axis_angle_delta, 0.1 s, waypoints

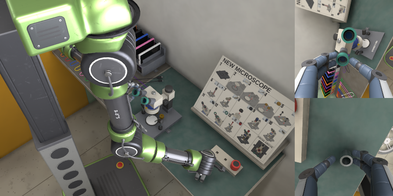R 410 -305 756, 0 0 -100, -80 -60 0, 40, tips 0 -29 145, 12 28 147, -12 28 146. L 253 67 1006, 73 19 -66, -60 -29 -75, 30, tips 0 22 144, 12 -24 146, -12 -26 147. Base. Camera -60 -692 1991, 28 56 -78, 89 -45 0

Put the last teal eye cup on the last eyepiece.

right position: 0.0 0.0 -0.1; rotation: -0.20 -0.87 -0.44 0.1; gripper: 4.0; thumb: 0.0 0.0 0.0; index: 0.0 0.0 0.0; middle: 0.0 0.0 0.0
left position: -1.0 -0.2 0.9; rotation: -0.17 0.98 0.00 0.7; gripper: 3.3; thumb: 0.0 0.2 0.0; index: 0.0 0.0 0.0; middle: 0.0 0.0 0.0
base: 0.0 0.0 0.0
